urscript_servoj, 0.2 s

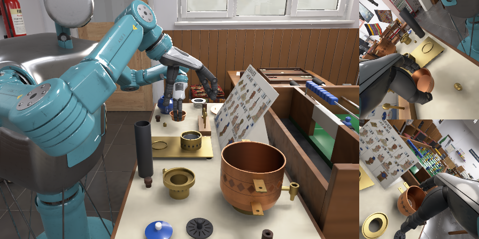R joints 111 32 -64 116 72 -90 53, 520 -60 302, 8 4 -100, 88 47 9, 96, tips 15 -12 123, 21 106 124, 4 106 125. L joints -3 55 31 121 98 -92 -56, 368 365 71, 1 -2 -100, -28 96 -2, 60, tips 15 -10 124, 24 -85 125, 6 -85 125. Torso joints 155. Base. Camera 674 -706 529, -25 88 -40, 96 26 -1
servoj([1.9403, 0.5665, -1.1116, 2.0284, 1.2562, -1.5658, 0.9182]) # right
rq_move(0) # right
set_thumb([0.015, -0.012, 0.123]) # right
set_index([0.021, 0.106, 0.124]) # right
set_middle([0.004, 0.106, 0.125]) # right
servoj([-0.0605, 0.9608, 0.5438, 2.1111, 1.7072, -1.6040, -0.9758]) # left
rq_move(95) # left
set_thumb([0.015, -0.010, 0.124]) # left
set_index([0.024, -0.085, 0.125]) # left
set_middle([0.006, -0.085, 0.125]) # left
set_torso([0.155])
set_base([0.000, 0.000, 0.0000])

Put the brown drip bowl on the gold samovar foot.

servoj([0.0189, 1.0015, 0.3921, 2.2128, 1.7193, -1.5637, -0.9245]) # left
rq_move(137) # left
set_thumb([0.015, -0.016, 0.124]) # left
set_index([0.024, -0.083, 0.126]) # left
set_middle([0.006, -0.080, 0.124]) # left
